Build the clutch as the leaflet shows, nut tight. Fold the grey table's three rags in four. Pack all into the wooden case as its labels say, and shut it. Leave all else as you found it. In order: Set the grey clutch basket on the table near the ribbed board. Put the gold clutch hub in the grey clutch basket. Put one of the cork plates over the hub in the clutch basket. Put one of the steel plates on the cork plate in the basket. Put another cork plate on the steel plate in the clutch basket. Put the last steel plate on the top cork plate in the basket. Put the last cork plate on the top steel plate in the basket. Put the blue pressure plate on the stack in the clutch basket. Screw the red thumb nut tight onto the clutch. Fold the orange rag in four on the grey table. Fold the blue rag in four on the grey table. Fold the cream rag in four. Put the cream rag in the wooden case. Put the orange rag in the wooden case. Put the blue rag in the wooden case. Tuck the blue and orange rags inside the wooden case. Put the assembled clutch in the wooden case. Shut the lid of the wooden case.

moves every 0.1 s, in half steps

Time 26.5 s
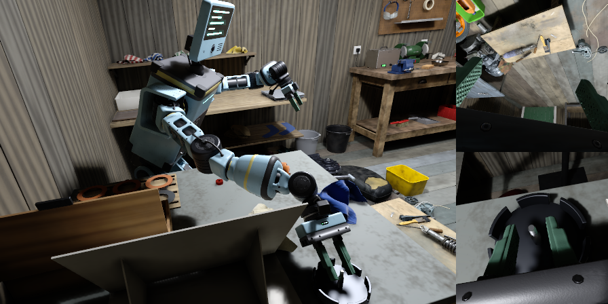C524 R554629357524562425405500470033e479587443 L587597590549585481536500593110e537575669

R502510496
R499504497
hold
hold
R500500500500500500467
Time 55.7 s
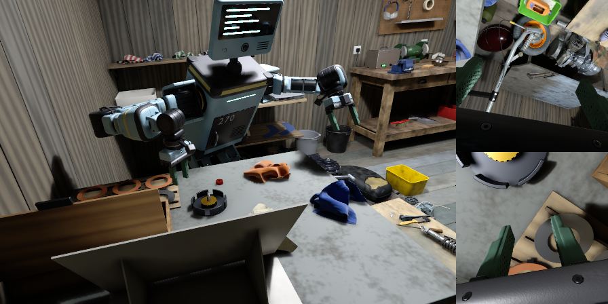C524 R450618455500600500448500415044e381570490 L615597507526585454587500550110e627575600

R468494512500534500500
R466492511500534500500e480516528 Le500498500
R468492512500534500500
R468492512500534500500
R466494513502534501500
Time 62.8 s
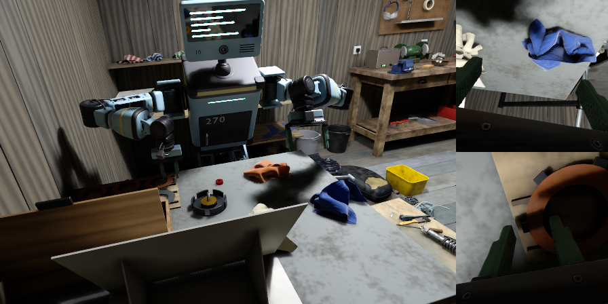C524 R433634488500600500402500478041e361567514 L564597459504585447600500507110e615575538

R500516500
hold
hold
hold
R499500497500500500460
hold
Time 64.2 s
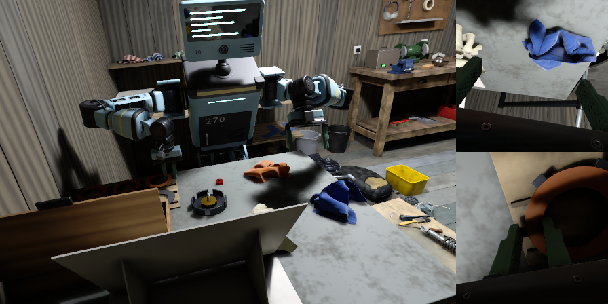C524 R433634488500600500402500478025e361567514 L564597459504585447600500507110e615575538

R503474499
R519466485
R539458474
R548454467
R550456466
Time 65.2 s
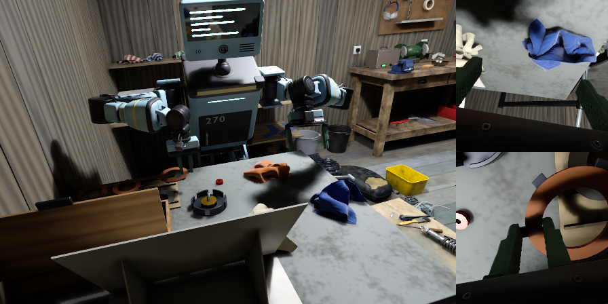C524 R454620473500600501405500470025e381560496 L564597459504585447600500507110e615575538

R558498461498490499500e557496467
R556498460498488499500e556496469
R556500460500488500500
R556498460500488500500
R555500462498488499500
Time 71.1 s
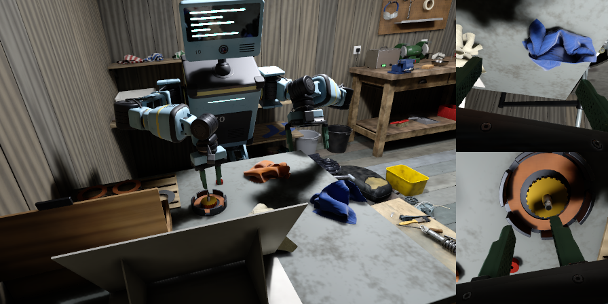C524 R477623452501600501409502459041e407563484 L564597459504585447600500507110e615575538

R443500508501510503500
R438508509502508501500
R433514509500508500500
R435514510500508500500
R436514513500508500500e445500525
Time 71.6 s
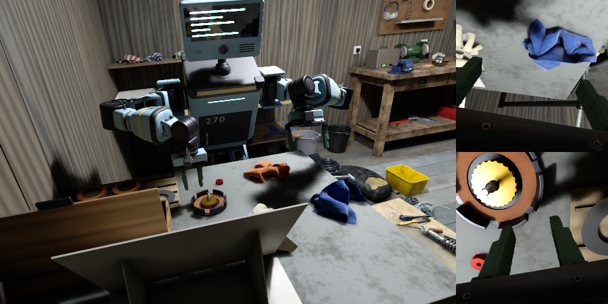C524 R459625454500600500405501468041e392564489 L564597459504585447600500507110e615575538

R436514513500506500500
R435512510500506500500
R435514510502508501500
R434514512502508501500
R440514510500506500500
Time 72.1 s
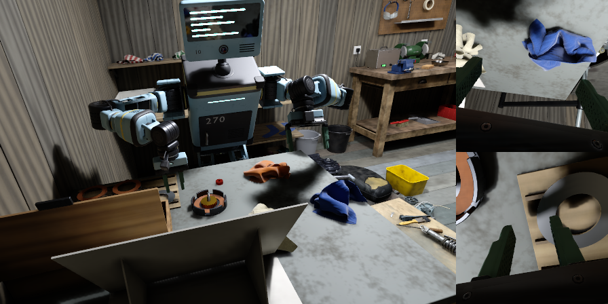C524 R442628458500600501403501474041e378565497 L564597459504585447600500507110e615575538

R462518507500504500500
R487526502
R500530500
R501526498
R500516500
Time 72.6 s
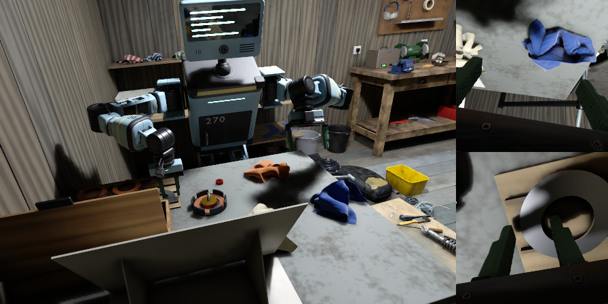C524 R438634458500600501403500475041e375568500 L564597459504585447600500507110e615575538

hold
hold
hold
R500500500500500500460
R502500501
hold
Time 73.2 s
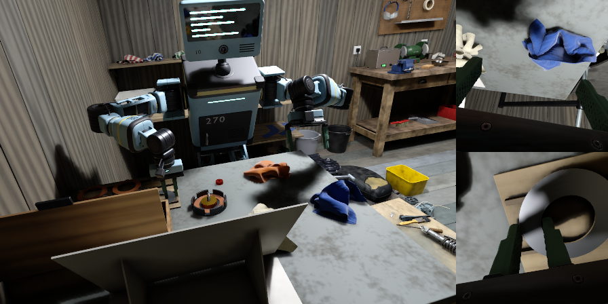C524 R438635458500600501403500475025e375568500 L564597459504585447600500507110e615575538

hold
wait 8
R500490500
R500480500
R498476499
R501476498
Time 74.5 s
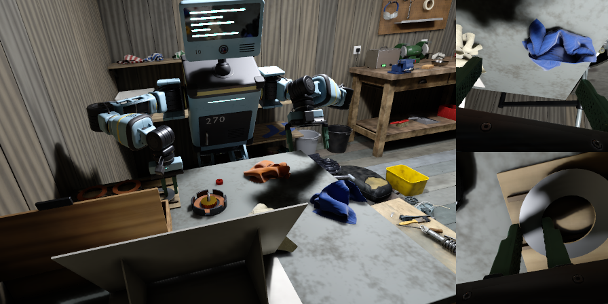C524 R438632458501600501403501475024e374567500 L564597459504585447600500507110e615575538

R516468495e515480490
R533462490
R541458488
R543460487
R553476490499496502500
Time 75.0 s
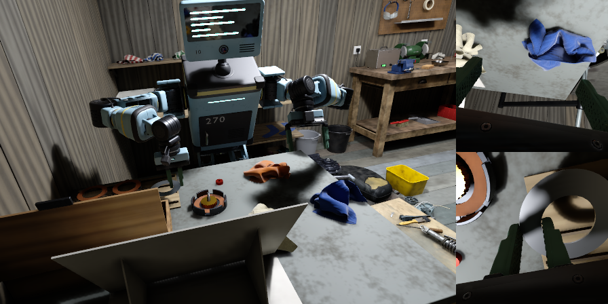C524 R447622456500600501403501475024e381563496 L564597459504585447600500507110e615575538

R562490491499492502500
R569496490500490500500
R571496491498492499500
R570496493498492499500
R568496492500490500500e560492478
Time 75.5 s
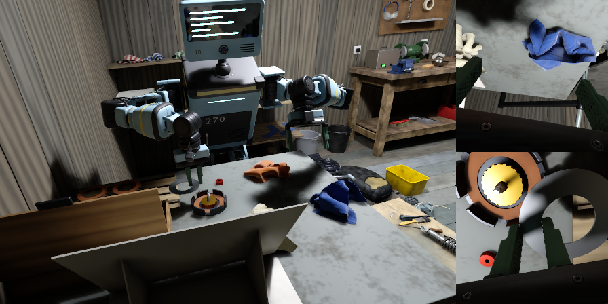C524 R464621453500600500405500468024e396562488 L564597459504585447600500507110e615575538

R568496492500490500500e561492481
R568498489497492501500e565498481
R562506486e560502485
R554512484500498500500
R532520488
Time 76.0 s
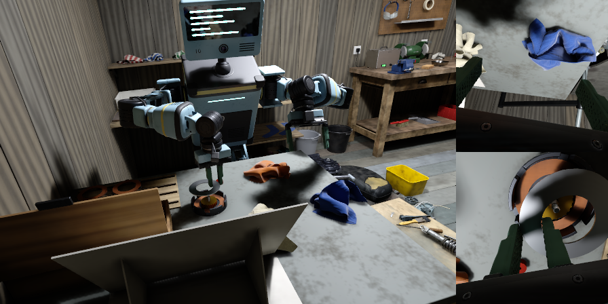C524 R482621450500600500407500462024e413561483 L564596459504585447600500507110e615574538

R511532497
R500530500
R499528502
R500518500
hold
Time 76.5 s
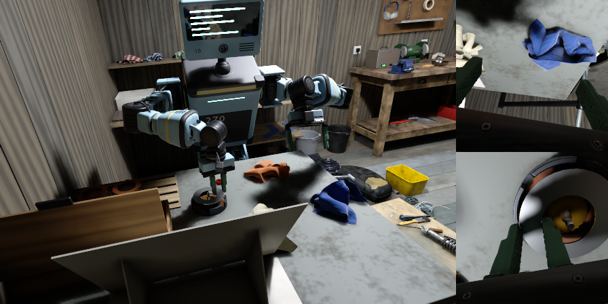C524 R483629449500600500408500462024e414565483 L564597459504585447600500507110e615575538

R500498500
hold
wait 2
R500502500501500498500
R500506500501500494500
R498510499502500492500
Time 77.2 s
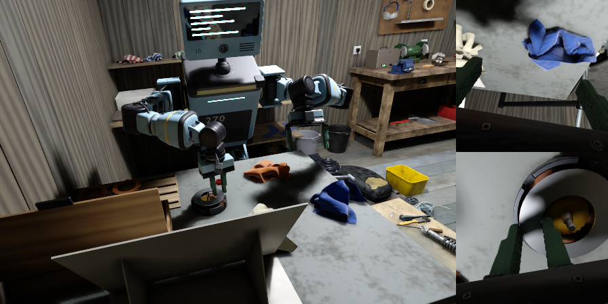C524 R483630449503600501408503462024e413566483 L564597459504585447600500507110e615574538

R497510501503500495500
R499508502502500496500
R500504500
R500502500
R500502500
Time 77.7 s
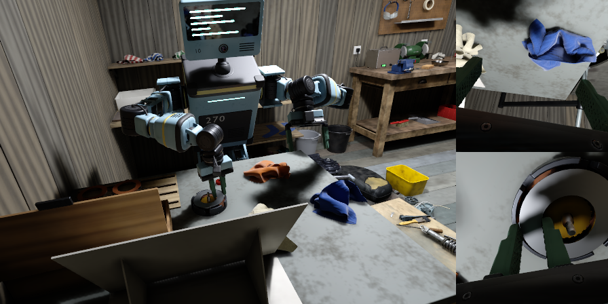C524 R483631450505600502408505462024e412568483 L564597459504585447600500507110e615574538

R500502500
hold
hold
R500500500500500500510
R500500500500500500506
hold
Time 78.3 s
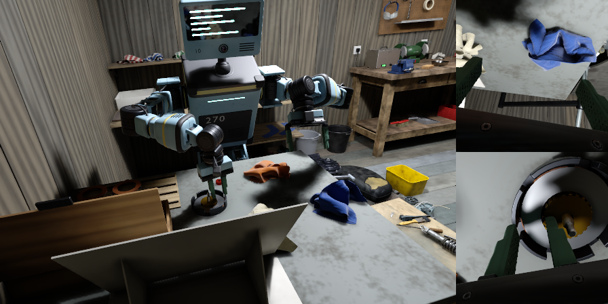C524 R483631449505600502408505462030e412568483 L564597459504585447600500507110e615574538

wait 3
R500498500
R500488500
R500476500
R500466500
R500464500
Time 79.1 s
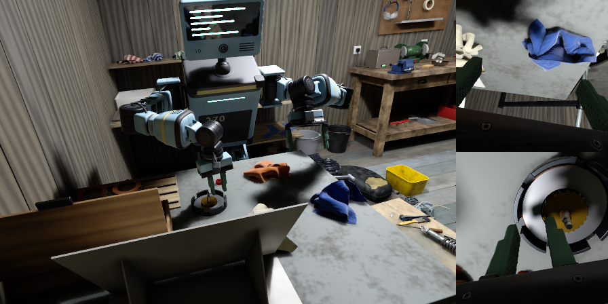C524 R483627449505600502408505462030e412566483 L564597459504585447600500507110e615574538

R500476500
hold
hold
R476496507498502504507
R450492516499504506500
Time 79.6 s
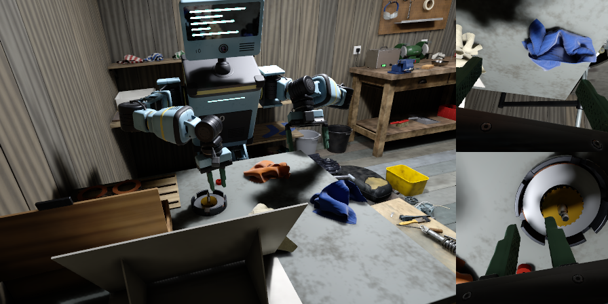C524 R481624450504600501407504462035e410564483 L564597459504585447600500507110e615575538

R439490519498504508500
R439492519499504506500
R436498522498504504500
R431506526e434492525
R429508530502502501500e435496528
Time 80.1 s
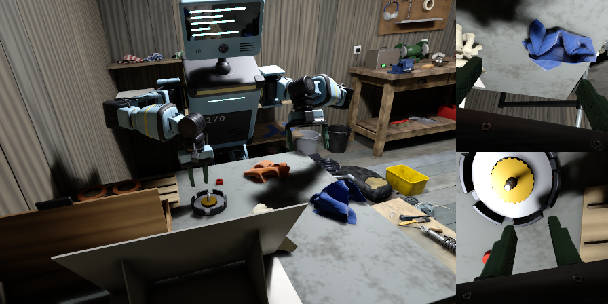C524 R464623456500600499406500466037e394562488 L564597459504585447600500507110e615575538

R429506530
R429508530
R430508528500502500500
R430508528
R428508527
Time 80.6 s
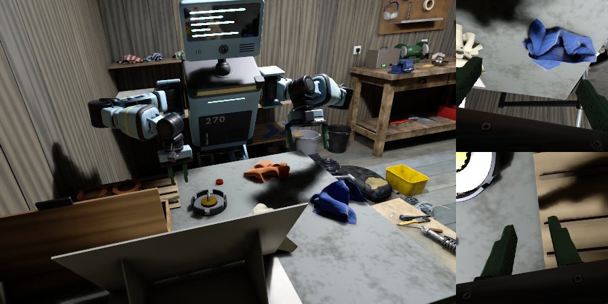C524 R445625464500600500406500467037e376564499 L564597459504585447600500507110e615575538

R427508529
R429508530500502500500
R429508530
R429508530
R427506529501502503500
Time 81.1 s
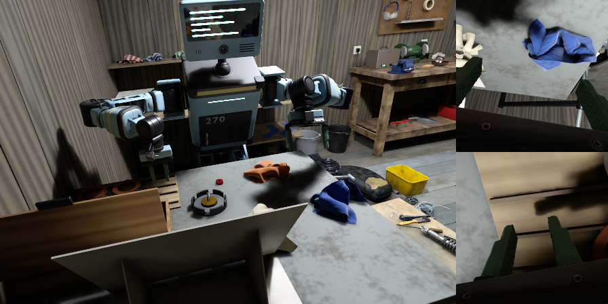C524 R426627472500600500405500468037e361567514 L564597459504585447600500507110e615575538

R427506529
R430508528500502500500
R430508528
R427508529500502500500
R433508527
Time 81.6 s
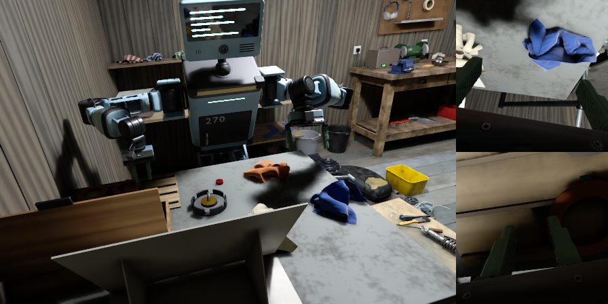C524 R408628479500600500405500469037e350569532 L564597459504585447600500507110e615575538

R459516516
R485524506
R498530499
R501528498
R500518500
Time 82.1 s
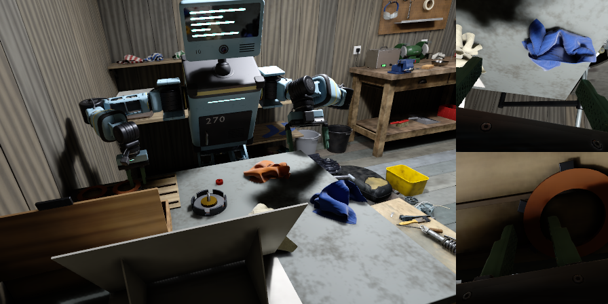C524 R401635482500600500405500470037e348571537 L564597459504585447600500507110e615575538

hold
R500500500
hold
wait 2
R500500500500500500463
hold
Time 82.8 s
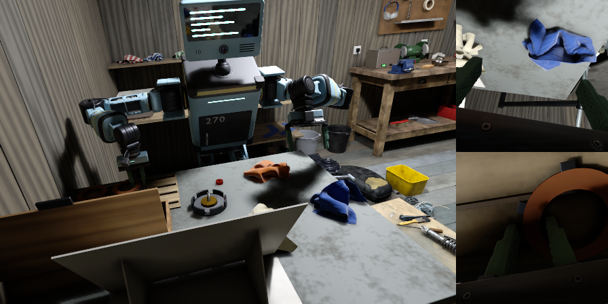C524 R401635482500600500405500470025e348571537 L564597459504585447600500507110e615575538

R500498500
hold
R500500500
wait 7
R500490500
R500480500
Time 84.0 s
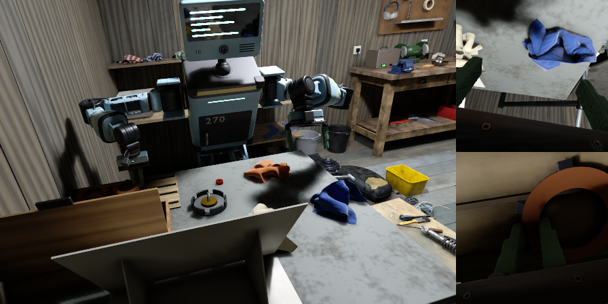C524 R401635482500600500405500470018e348571537 L564597459504585447600500507110e615575538

R500476500
R503476499
R519474494
R537472486
R546472482e520486451
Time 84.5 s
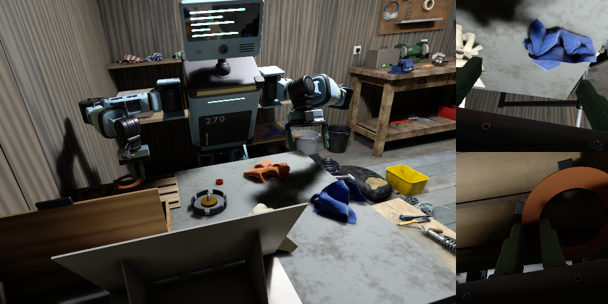C524 R405628481500600500405500470018e349570534 L564597459504585447600500507110e615575538

R546474482e521484452
R546474482e523484453
R548476483e525486450
R558482477500506500500e532484445
R568492471500510500500
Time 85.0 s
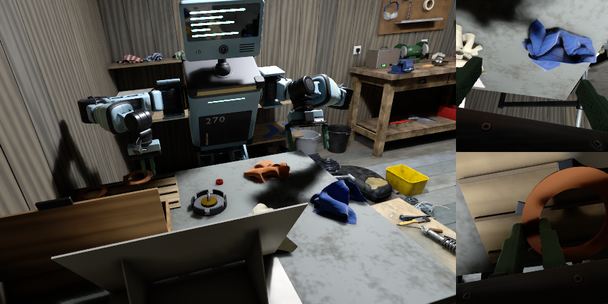C524 R418622476500600500404500472018e356565520 L564597459504585447600500507110e615575538

R574496465500512500500
R573500467500512500500
R575498468500512500500
R573498467498510499500
R573498467499510497500e560488448
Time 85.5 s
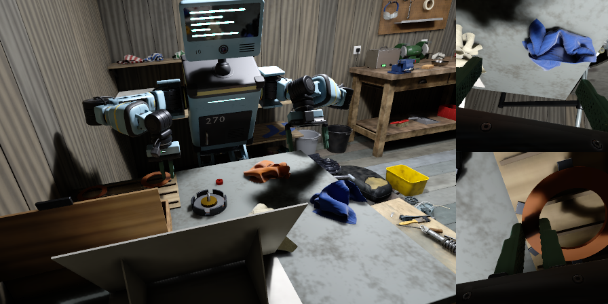C524 R436621467499600500402499481018e371563503 L564597459504585447600500507110e615575538

R573498467501512498500
R573496467500512500500
R573498467500512500500
R575498468498512499500
R573498467498510499500
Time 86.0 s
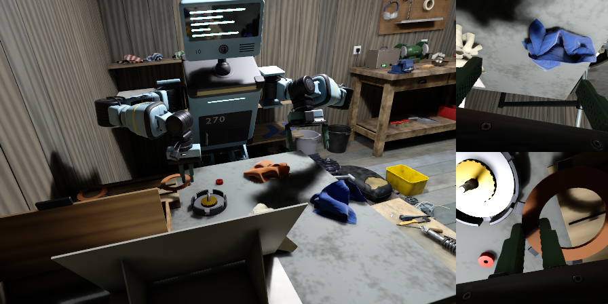C524 R458621457500600501400500493018e389561491 L564597459504585447600500507110e615575538

R573498467498510499500
R573498467500512500500
R575498468500512500500e580494475
R572498469498510499500e577494480
R564504474498506499500e569500485
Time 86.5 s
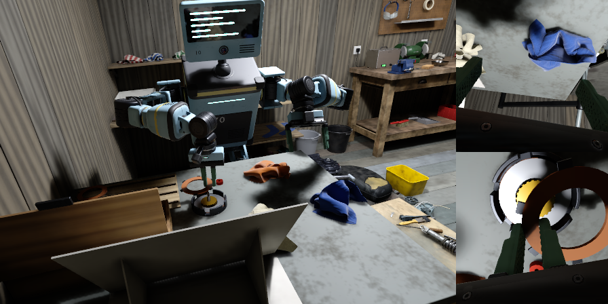C524 R477620448500600501400500503018e409561484 L564597459504585448600500507110e615575538

R554510480
R531526489
R510528494
R500530500
R500528500
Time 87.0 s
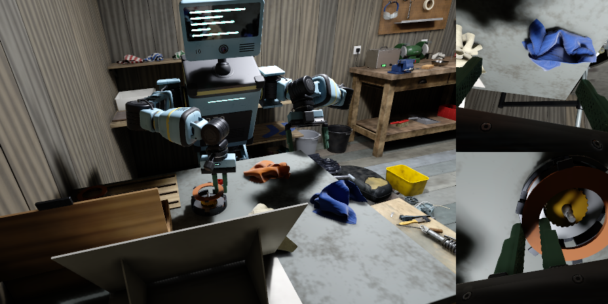C524 R485625445500600500400500504018e418564482 L564597459504585447600500507110e615575538

R500518500
hold
hold
hold
R498504499501502498500
R498508499500504496500
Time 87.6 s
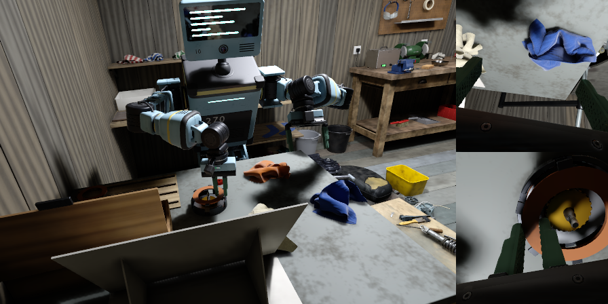C524 R485629445501600500400501505018e417565482 L564597459504585447600500507110e615575538

R498512499500504496500
R497510501500502496500
R500506500
R500504500
R500504500
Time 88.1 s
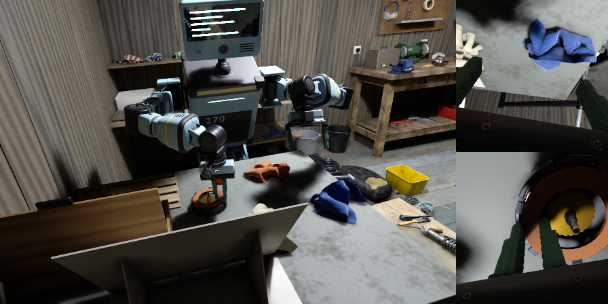C524 R485631445504600500400504507018e416567482 L564597459504585447600500507110e615575538

hold
hold
hold
R500502500500500500510
R500502500500500500507
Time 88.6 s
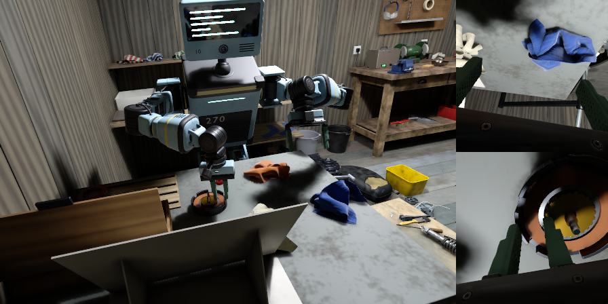C524 R484632445504600500400504507028e416567482 L564597459504585447600500507110e615575538

hold
hold
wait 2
R500492500
R500482500
R500470500
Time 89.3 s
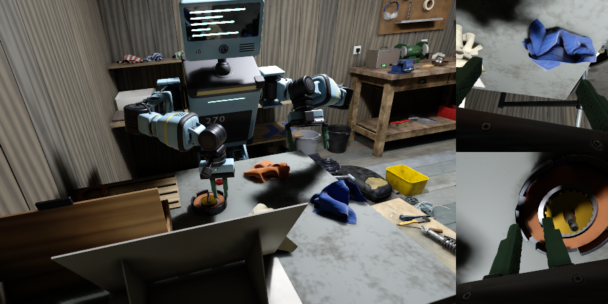C524 R484630445504600500400504507025e416566482 L564597459504585447600500507110e615575538

R500462500
R500468500
R500486500
hold
hold
R500500500
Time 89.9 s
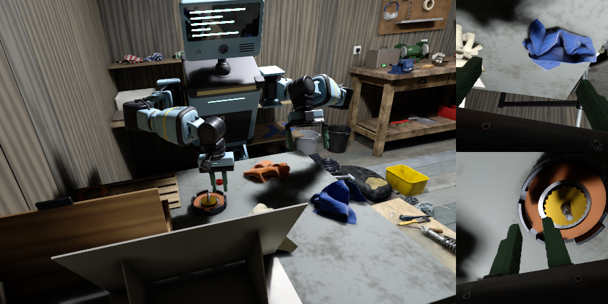C524 R484624445504600500400504507025e415564482 L564597459504585447600500507110e615575538

R484498505499496502516
R453494515498488504500
R431490522498480504500
R425490525500478504500
R426494519500482504500
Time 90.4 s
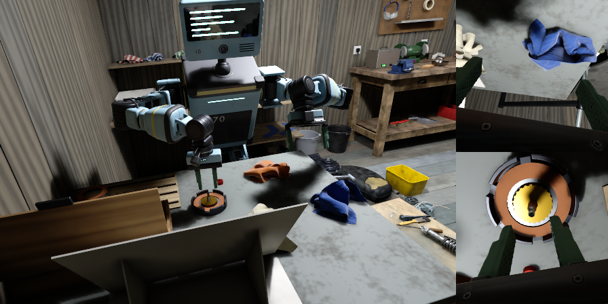C524 R472622449501600499400501494041e403562485 L564597459504585447600500507110e615575538

R430502507501490503500
R429508500502494501500
R428510497500494500500e446498523
R428508497500494500500
R430506498500494500500
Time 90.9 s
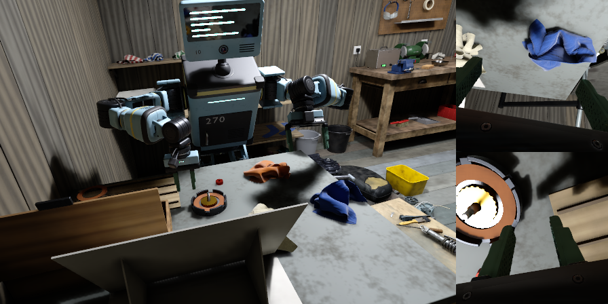C524 R453624450501600499401501487041e388562491 L564597459504585447600500507110e615575538

R428508499
R428510497499496502500
R428510497499494502500
R430508498502494501500
R430508498502494501500
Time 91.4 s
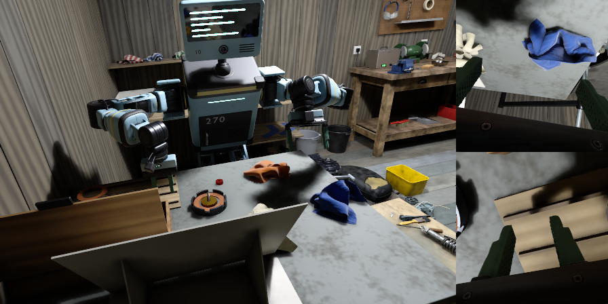C524 R434626450500600500402500482041e375565500 L564597459504585447600500507110e615575538

R428508497500496500500
R428508497500496500500
R428508497500494500500e467500532
R430508498500494500500
R430508498500496500500
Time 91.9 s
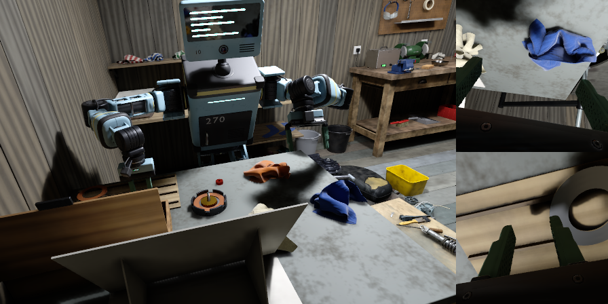C524 R414628449500600500403500477041e365566509 L564597459504585447600500507110e615575538

R445514500500496500500
R473522499
R494526499
R500530500
R500522500
